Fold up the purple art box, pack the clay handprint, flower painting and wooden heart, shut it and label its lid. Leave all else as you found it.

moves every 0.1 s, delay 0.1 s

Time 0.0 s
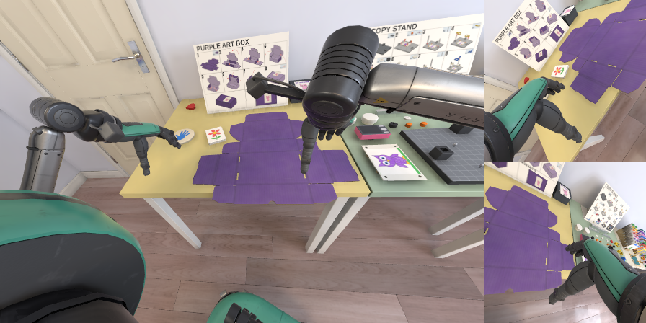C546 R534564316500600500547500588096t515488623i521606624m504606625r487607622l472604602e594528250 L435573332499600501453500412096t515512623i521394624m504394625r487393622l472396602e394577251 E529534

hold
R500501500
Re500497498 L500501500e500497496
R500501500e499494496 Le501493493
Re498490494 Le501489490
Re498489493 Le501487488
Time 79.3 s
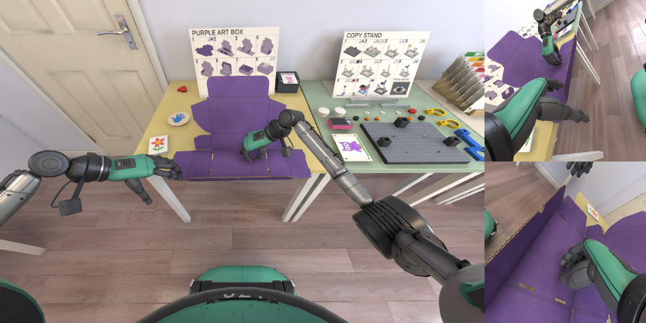C553 R512622347502599511400502503014t515533624i521561625m504562625r488562622l473564610e574582272 L439604306509599506414511450096t527503626i521392623m504389625r487387619l470392599e386569216 E500545

Ri501523503 Lt491506498r500505502l501502502
Ri500518503 L500501503499500500500t494496500i500503501m500503500r500504501l501502502
Rt501505499i500504502m500499500 L500502513497494497500t495489501i500508501m500508500r500508500l501506503
Rt501509497i500499500m500498499 L499503524494488493500t498485501i500511501m500513500r500512500l501509505
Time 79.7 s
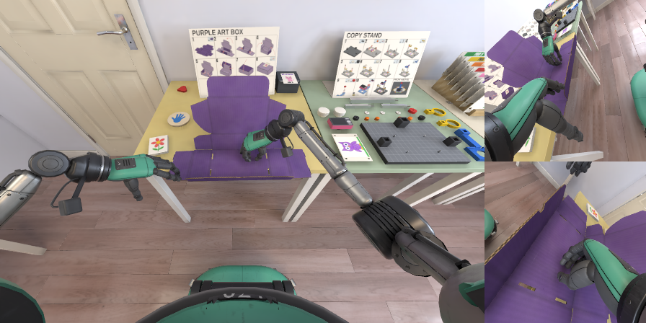C553 R512623347502599511400502503014t515533624i521561624m504562625r488562622l473564610e574582272 L439604307509599505414511450096t516509624i521395625m504394625r487395622l472396602e386569218 E500545

Rt501512496i500497499m500497499 L499504531493484491500t499487500i500513500m500513500r500512500l500509504
Rt501508497i500499500 L500504533493483491500t500489500i500512500m500512500r500512500l500510503
R504513500 L501504532493483491500t500489500i500512500m500512500r500512500l500510502
Rt500502500 L501503531494483491500t500494500i500511500m500512500r500512500l500509501
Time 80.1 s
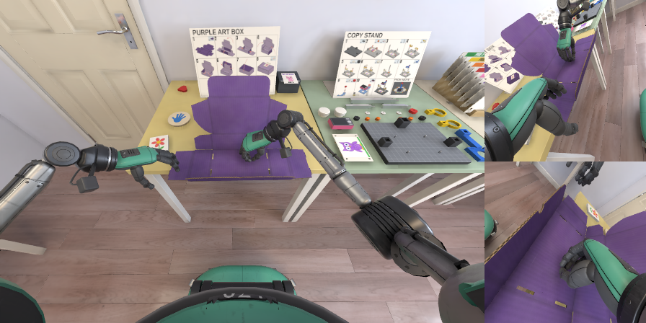C553 R511623347502599511400502503000t516543621i521556622m504559624r488562622l473564610e574582272 L439606319521598499430514430067t515493624i521411625m504410625r488410622l473410608e388573226 E500545

R505513500t500501500 L500504531494483491500t500495500i500505500m500505500r500505500l500507501
R505514500 L500504531493484491500t500497500i500504500m500505500r500504500
Rt499489503i500505503m500503501 L500504531493484491500t500494500i500503500m500501500r500502500
Ri500507504 L501504531494483491500t500501500i500502500
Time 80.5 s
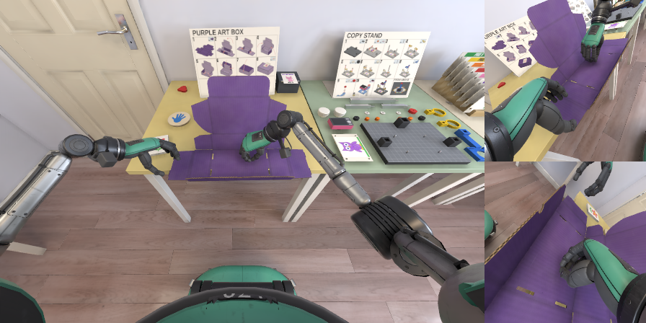C553 R511623347502599511400501503000t516543621i521556622m504559624r488562622l473564610e574582272 L440607331535593496451515414052t515487624i521420625m504419625r488418622l473418609e392577234 E500545

Rt499489503i500508504 L501505531494483492500t500496500i500503500m500502500
Rt500490503i501510504m500502501 L501505531493483492500t500501500i500499500m500501500
R505515500t500491503i501511505m500500501 L500504531493483491500i500499500
Rt500491503 L500504531493483491500
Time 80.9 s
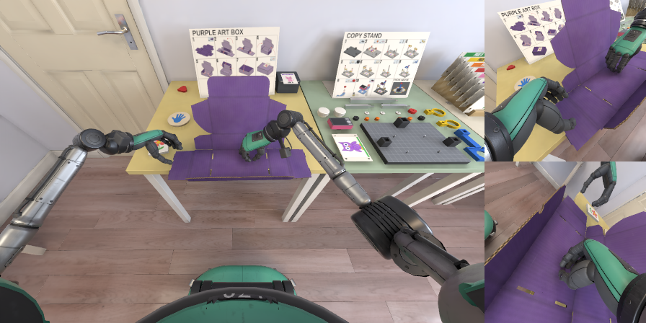C553 R511623347502599511400501503007t515537623i521556623m504561625r488562622l473564610e574582272 L440608342546589497472512405048t515484625i521422625m504421625r488420622l473418610e396580239 E500545

Rt500491502i501512504 L500504531493483492500t500501500
Rt501493502i501514504 L501506530494484492500
R505516500i501515503 L507509527495486493500
R504515500i501516503 L514513522496489494500
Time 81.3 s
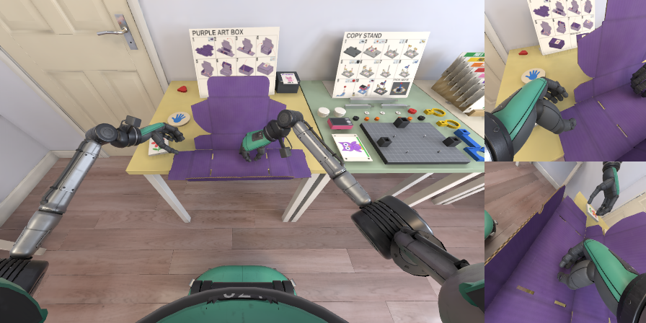C553 R511623347502599511400501503012t515532625i521556625m504561626r488562622l473564610e574582273 L440610356559581503500503400050t515485624i521421625m504421625r488420622l473418610e403583248 E500545

R504515500t501494501i501517503 L523517515497493497500
Ri501517503 L530522508
Ri500517503 L530520505
Ri500518503 L525515501
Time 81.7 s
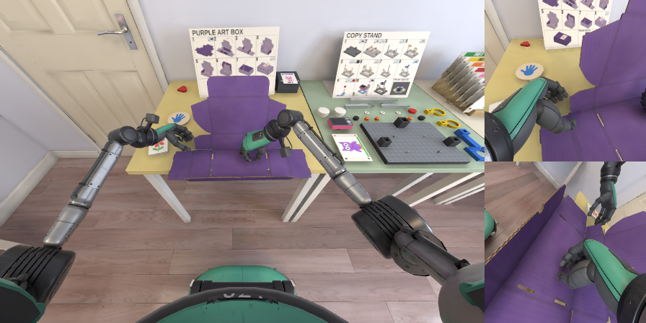C553 R512623347502599511400502503012t515533624i521558624m504561626r488562622l473564610e574582273 L450617361562578505508500400050t515485624i521421625m504421625r488420622l473418610e410587252 E500545

Rt501493501 L515505491500497501500
Rt501492501i500518504 L507498479500493502500
Ri501518504 L506494474499487504500
R502514500i501519504 L511495475498483505500
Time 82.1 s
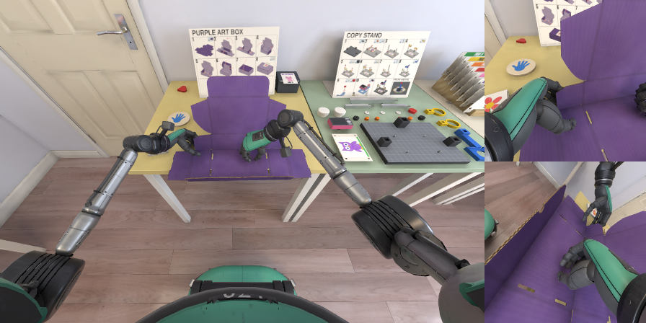C553 R512623347502599511400502503013t515532624i521559624m504561626r488562622l473564610e574582273 L456618355559580509515500401050t515485624i521420625m504421625r488420622l473418610e411590243 E500545

Ri501520504 L515496478497481506500i500502500
L517496482497481506500i500503500
Rt500496501i501521504 L521497486497481506500
L525498490497481506500i500504500
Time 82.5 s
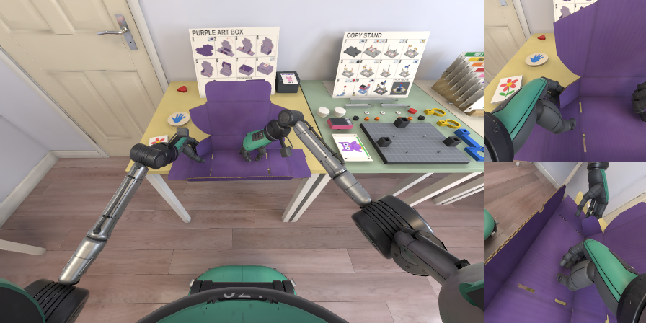C553 R512623347502599511400502503016t515529625i521559625m504561626r488562622l473564610e574582273 L462616347548585522541500409051t515485624i521419625m504421625r488420622l473418610e420596236 E500545

Rt500499501i501521504 L529498496497481505500
Ri500522504 L533499501498481505500i501504500e540508513
Rt500500501 L536501507501484504500i501504500e527502521
R501514500 L535505512503487504500e516497527
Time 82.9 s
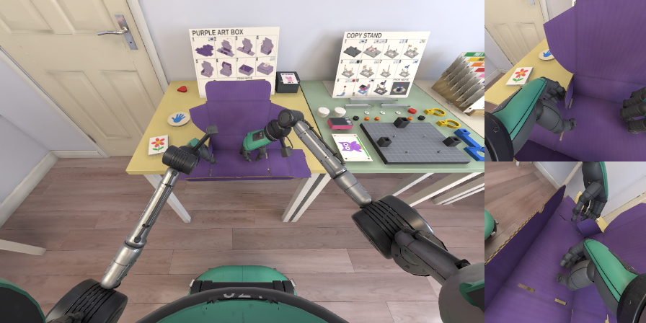C553 R512622347502599511400502503016t515529625i521559625m504561626r488562622l473564610e574582273 L474615345535588532564502424050t515485625i521420626m504421625r488420622l473419610e435600240 E500545

Rt500501500i501523503 L529508516504492502500e508494527
L523510518504496501500e505494524
Rt500501499 L514509516503498500500i500500499e501494518
Ri501523503 L507506512502500500500e498495513
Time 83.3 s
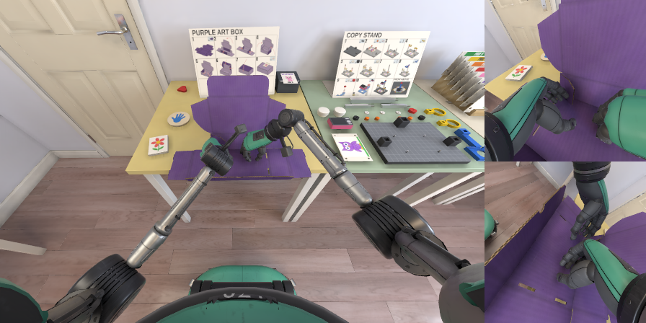C553 R512622347502599511400502503016t515530625i521560625m504561626r488562622l473564610e574582273 L485618351528587541572509431048t515485625i521423626m504421625r488420622l473419610e437597250 E500545

Rt500502499 L499498504500503500500i500498500e491497505
R500514500 L492490496497507501500
Ri501524503 L486481494496512501500i500498500
L484477497496515500500i499498500
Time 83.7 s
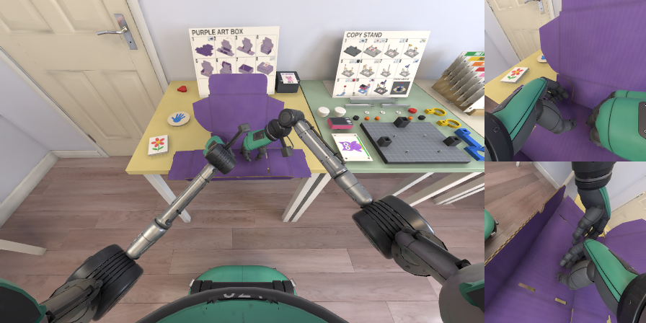C553 R512622347502599511400501503014t515532624i521560626m504561626r488562622l473564610e574582272 L484615351530587538568509427049t515485625i521422625m504421625r488420622l473419610e432596251 E500545

Ri501524502 L489484499497511499500
L495494501499505500500
hold
Ri501524503 Li501500500
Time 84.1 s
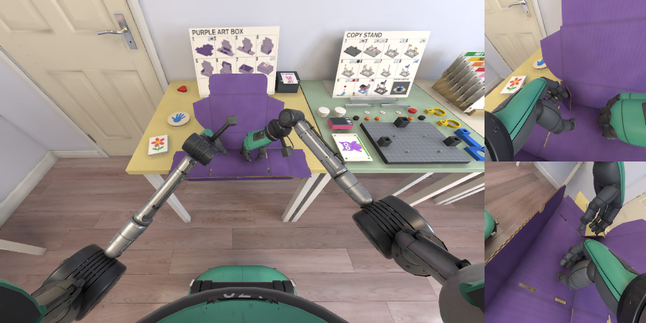C553 R512622347502599511400502503014t515532624i521561625m504561626r488562622l473564610e574582272 L480609350534588532558507419050t515485625i520421625m504421625r488420622l473419610e427594251 E500545

L499500502499501499500
Rt499500500 L493491503498507499500
L486481502497515499500
L481481493498519500500
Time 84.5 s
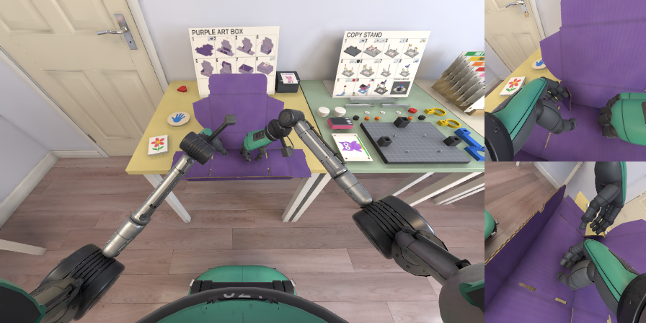C553 R512622347502599511400502503014t515532624i521561625m504561626r488562622l473564610e574582272 L478606350537589528552505415050t515485625i521421625m504421625r488420622l473419610e422593252 E500545

L479489482499520500500e458486486
L479496474500521500500
L478500470501521499500
L478501468501520499500
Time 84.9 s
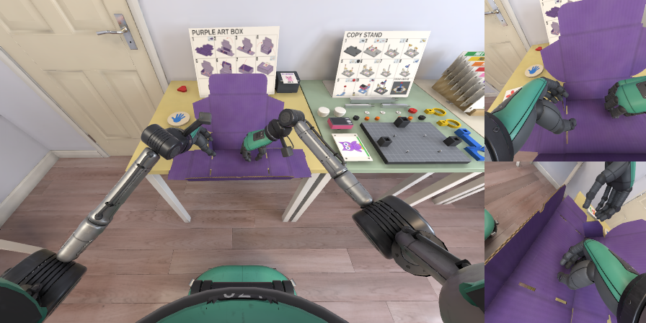C553 R512622347502599511400502503014t515532624i521561625m504561626r488562622l473564610e574582272 L471602341543589515525504403050t515485625i521421625m504421625r488420622l473419610e404586243 E500545

L478501468501520500500
Ri501523504 L478501468501520500500
Ri501522504 L478502468500520500500
L480503468501520500500
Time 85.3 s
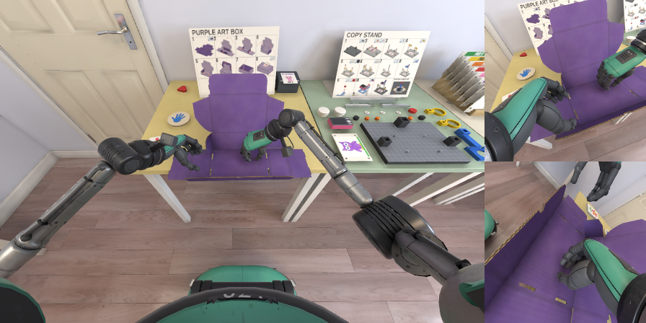C553 R512622347502599511400501503014t515532624i521561625m504561626r488562622l473564610e574582272 L462601326546589504496507400050t515485625i521421625m504421625r488420622l473419610e387572230 E500545

L481505467502520500500
L484509465503519501500
L487514465504518501500
L492524472505515501500
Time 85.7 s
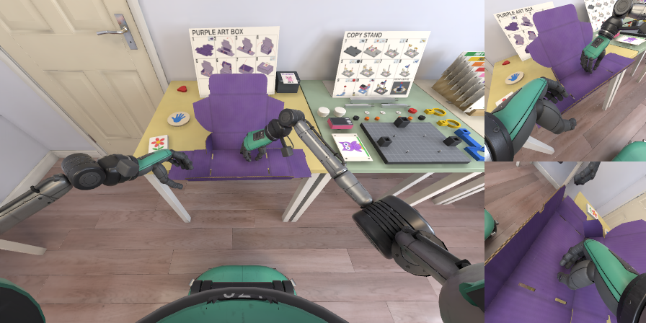C553 R512622347502599511400501503014t515532624i521560626m504561626r488562622l473564610e574582273 L455603311544590495468511406050t515485625i521421625m504421625r488420622l473419610e377553220 E500545

L496534482506510501500
Ri501524502 L498538497506506501500
L498535510505503501500
L498523523503501501500
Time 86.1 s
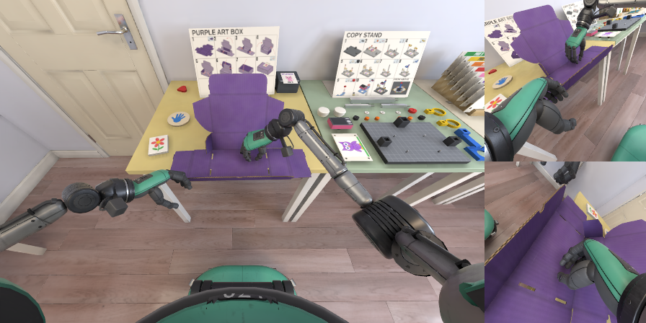C553 R512622347502599511400502503014t515532624i521561625m504561626r488562622l473564610e574582273 L454617305542591497456518412050t515485625i521421625m504421625r488420622l473419610e379557218 E500545

L499510530501500500500
L503500534500499500500
L507495533500497501500
L515493530500494502500
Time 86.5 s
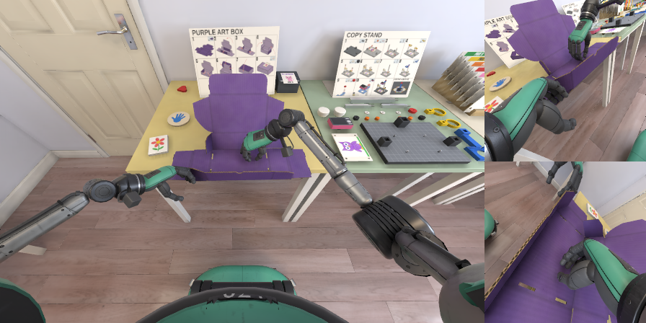C553 R512622347502599511400502503014t515532624i521561625m504561626r488562622l473564610e574582272 L454620316542591499456520412050t515485625i521421625m504421625r488420622l473419610e384567225 E500545

L524494525499492503500
L532494515498492504500
L535494506498492504500
L534497498495493503500
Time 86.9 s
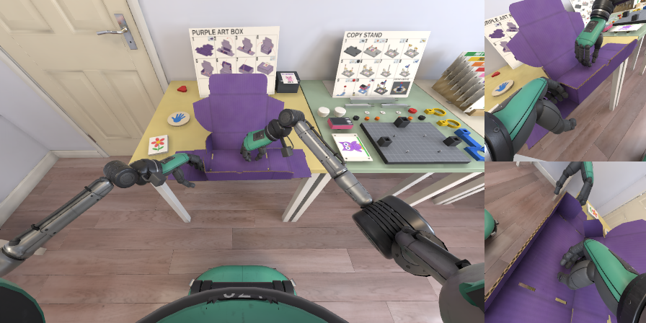C553 R512622347502599511400502503014t515532624i521561625m504561626r488562622l473564610e574582272 L464617324537593502465516408049t515485625i521423625m504421625r488420622l473419610e392578231 E500545

L532501493492494501500i500497501
Ri501523504 L525505488491495500500
L518507486492496500500
Ri501522504 L510506489495497500500
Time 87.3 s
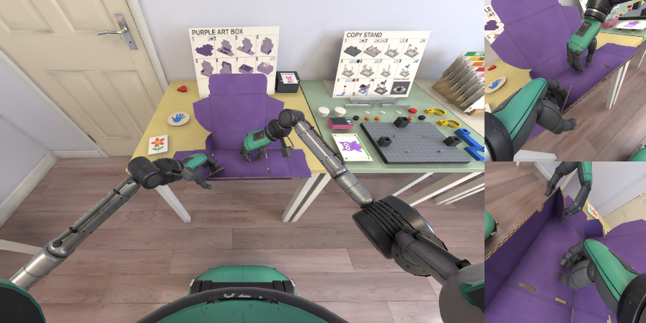C553 R512622347502599511400501503014t515532624i521561625m504561626r488562622l473564610e574582272 L476618320536593496473506404050t515485625i521419626m504421625r488420622l473419610e400585233 E500545

Ri501523503 L503502497i500501500
L494490505499503500500
Ri501523502 L487475511499507500500i500502500
R500514500 L483461509498509500500e485484518
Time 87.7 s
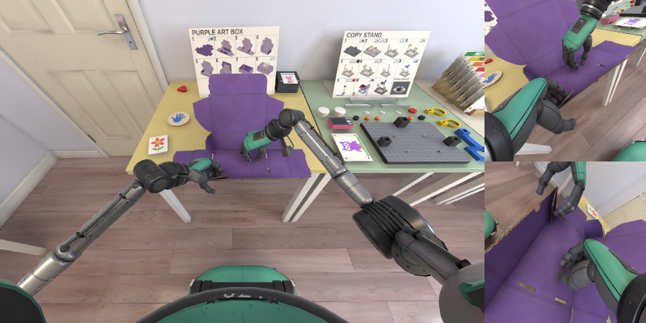C553 R512622347502599511400501503014t515532624i521561626m504561626r488562622l473564610e574582273 L476615319536593493472503404050t515485625i521419626m504421625r488420622l473419610e398583236 E500545

L479455503497510500500i500502499e483480515
R500513500i501523502 L466466495497508500500
Ri501523503 L452483489
L444494486i500499500
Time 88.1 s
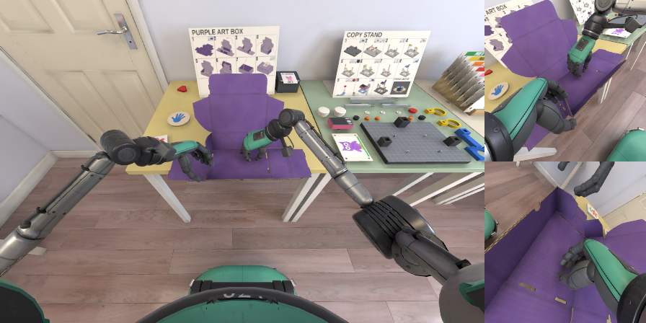C553 R512622347502599510400501503014t515532624i521562625m504561626r488562622l473564610e574582272 L465600318535593486462500408049t515485625i521421625m504421625r488420622l473419610e388573234 E500545

L446495486e477470462
L464497492e489483475
hold
hold
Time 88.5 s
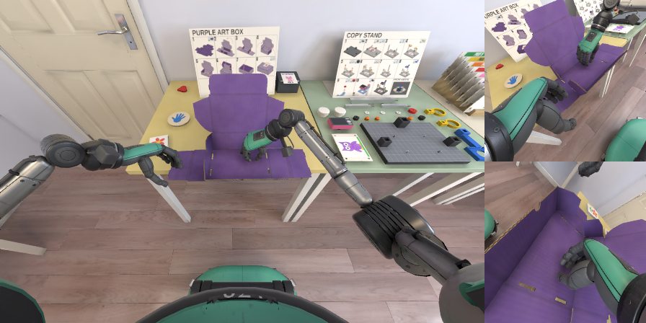C553 R512622347502599511400502503014t515532624i521562625m504561626r488562622l473564610e574582273 L448597313535593486461500408050t515485625i521421625m504421625r488420622l473419610e382565224 E500545

L499502502
hold
hold
hold
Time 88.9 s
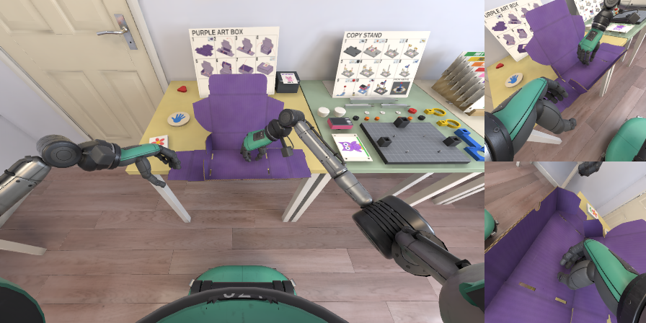C553 R512622347502599511400502503014t515532624i521561625m504561626r488562622l473564610e574582272 L447597313535593485461500408050t515485625i521421625m504421625r488420622l473419610e382565224 E500545

Ri500523503 L500503502500500500500
L500507500502501499500
L499514498505502499500
Ri500522503 L497521496507502500500
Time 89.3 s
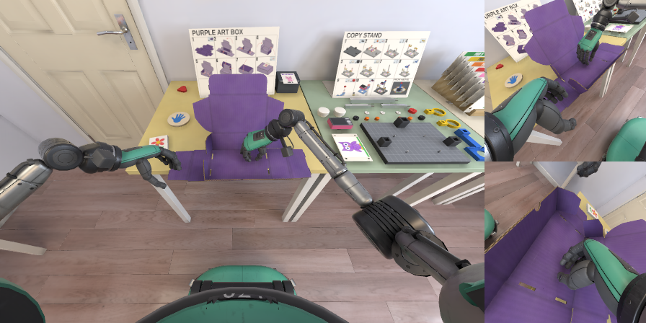C553 R512622347502599511400502503014t515532624i521562625m504561626r488562622l473564610e574582272 L447600312535593488460504409050t515485625i521421625m504421625r488420622l473419610e383566221 E500545

R499513500 L495527493509502501500
Ri501522503 L492531489511502502500
L487534486512501504500
L482535483512500507500
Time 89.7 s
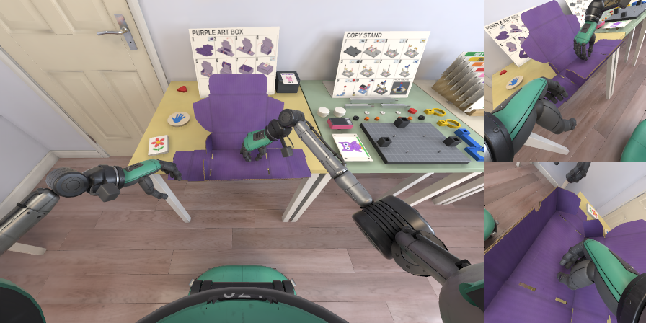C553 R512622347502599511400502503014t515532624i521561625m504561626r488562622l473564610e574582272 L445610309533594499457514411050t515485625i521421625m504421625r488420622l473419610e386569212 E500545

Ri501523503 L478533480511499509500
L476530478510498511500
L476526478508499511500e515493464
L479520480505499510500
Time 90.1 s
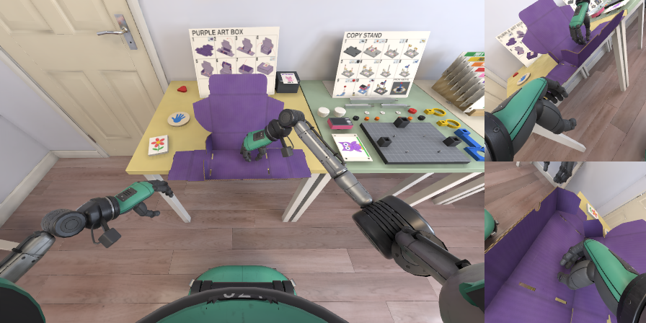C553 R512622347502599511400502503014t515532624i521561625m504561626r488562622l473564610e574582273 L434625299518597517455523414050t515485625i521421625m504421625r488420622l473419610e394567191 E500545

L484514485503499508500
L491508493502500505500
L496504499
hold
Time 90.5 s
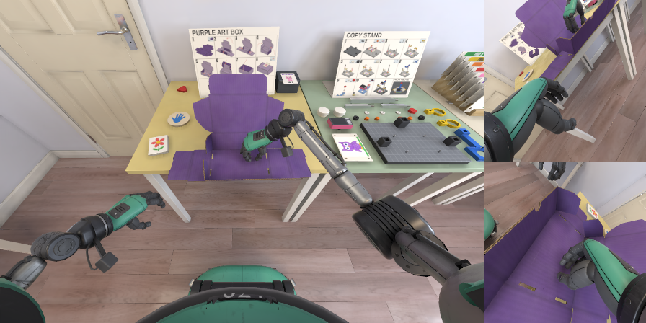C553 R512622347502599511400502503014t515532624i521561625m504561626r488562622l473564610e574582272 L430628294511597520453523415050t515485625i521421625m504421625r488420622l473419610e396565186 E500545

hold
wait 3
L500500501
hold
Ri501522503
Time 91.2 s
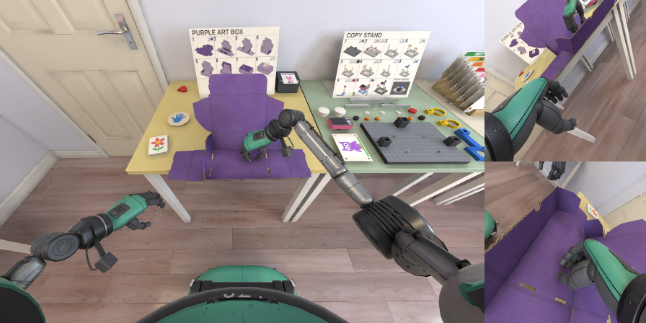C553 R512622347502599511400502503014t515532624i521561625m504561626r488562622l473564610e574582272 L430628294511597520453523414050t515485625i521421625m504421625r488420622l473419610e396564186 E500545

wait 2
Lt501500500i500499500
Lt519491500i501488500m500494501r500499500
Lt544469492i502468495m500474502r499486501l498495499
Lt553447475i505447480m500451495r497462495l494484495
Lt535432459i505450474m500437478r496445483l491473489
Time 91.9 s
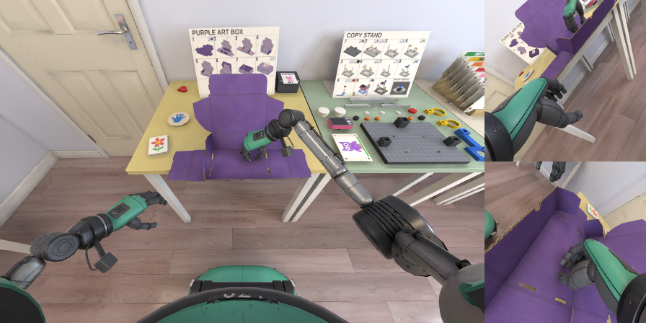C553 R512622347502599511400502503014t515532624i521561625m504561626r488562622l473564610e574582272 L430628294511597520453523414053t556461619i523390621m504396628r487405623l471413608e396564186 E500545

Lt498435455i504469479m500452476r496453478l490467480
Lt484457469i502488489r498475484l494478484
Lt486481486i501495494m501491492r499490491l497488489
Lt494494495r499494494l498493493
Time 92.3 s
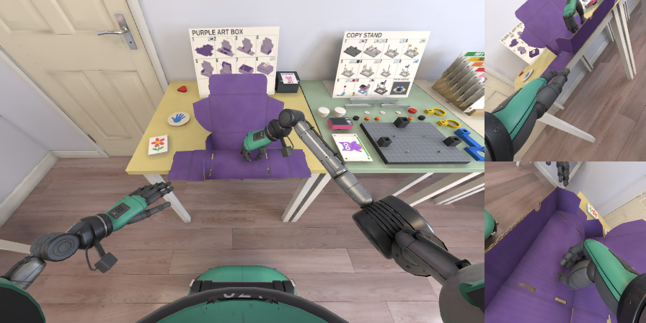C553 R512622347502599511400502503014t515532624i521561625m504561626r488562622l473564610e574582272 L430628294511597520453523414029t558397574i527359599m504348604r483359602l462382590e396564186 E500545

L499504502t497499500i500498498
L500516503
L500528504t499500501m500500499
L500534503499499500500
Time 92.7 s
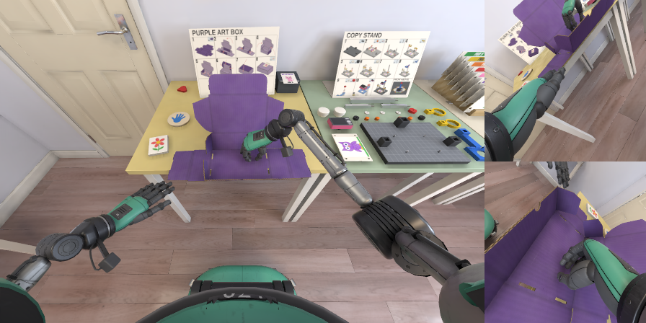C553 R512622347502599511400502503014t515532624i521561625m504561626r488562622l473564610e574582272 L430634295511597520453523414030t555396574i527356597m505347602r482355598l460377585e396566188 E500545

L500531508
L500518526
L499502541500501500500
L495483533500506500500e487503529
